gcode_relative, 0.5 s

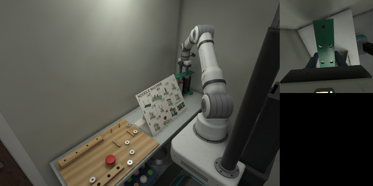R 511 -473 224, -1 0 -100, -97 25 1, 55. Base. Camera -122 649 810, 62 -59 -53, -71 -71 -4

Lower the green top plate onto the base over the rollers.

G91 G1 X-0.6 Y-0.2 Z-9.9 A-0.1 B-0.2 C0.0 S45.7
